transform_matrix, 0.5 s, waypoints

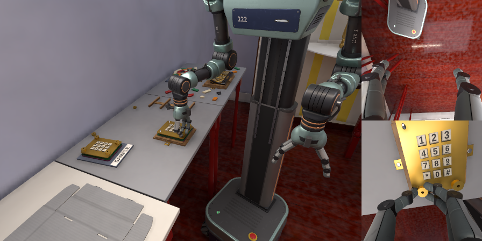R 302 -232 53, 0 0 -100, -98 -19 0, 11, tips 0 -15 145, 12 12 147, -12 14 146. L 262 250 115, 0 0 -100, -21 98 0, 126, tips 0 75 145, 12 -74 147, -12 -74 147. Base. Camera 875 346 621, -60 -61 -53, -69 72 -6
right matrix: 0.188 -0.982 -0.002 0.302 -0.982 -0.188 -0.001 -0.232 0.001 0.002 -1.000 0.053; gripper: 0.011; thumb: 0.000 -0.015 0.145; index: 0.012 0.012 0.147; middle: -0.012 0.014 0.146
left matrix: -0.977 -0.212 0.000 0.262 -0.212 0.977 0.002 0.250 0.000 0.002 -1.000 0.115; gripper: 0.126; thumb: 0.000 0.075 0.145; index: 0.012 -0.074 0.147; middle: -0.012 -0.074 0.147
base: 0.000 0.000 0.000

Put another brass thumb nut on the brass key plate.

right matrix: 0.281 -0.960 -0.003 0.302 -0.960 -0.281 -0.002 -0.231 0.001 0.004 -1.000 0.054; gripper: 0.014; thumb: 0.000 -0.017 0.146; index: 0.012 0.015 0.147; middle: -0.012 0.016 0.146
left matrix: -0.977 -0.212 0.000 0.262 -0.212 0.977 0.002 0.250 -0.001 0.002 -1.000 0.115
